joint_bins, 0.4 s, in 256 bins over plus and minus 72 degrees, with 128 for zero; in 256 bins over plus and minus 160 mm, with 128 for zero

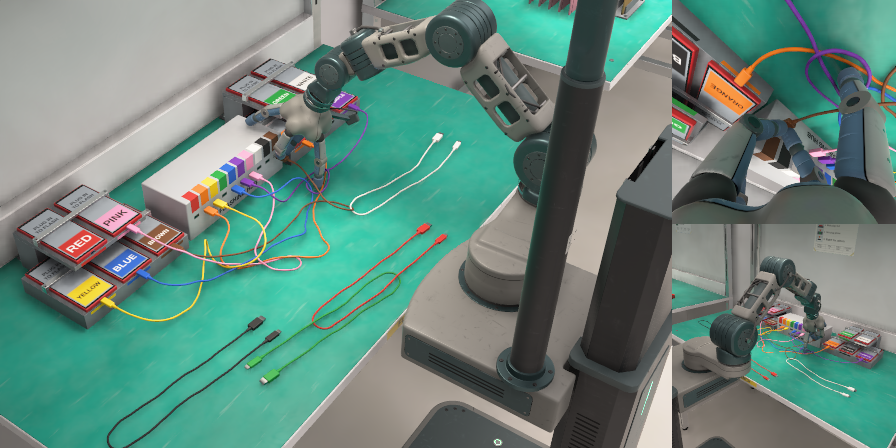R joints 87 -88 41 86 -6 24 -87, 637 -127 69, 46 10 -88, -5 100 8, 0, tips 0 -7 156, 98 0 156, 0 9 158, -97 0 156. Torso joints 561. Base. Camera -369 1107 1201, 44 -62 -64, -82 -58 0

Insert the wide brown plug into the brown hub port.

127 130 129 126 128 129 128 0 128 128 128 128 128 128 128 128 128 128 128 128 128 128 128 128
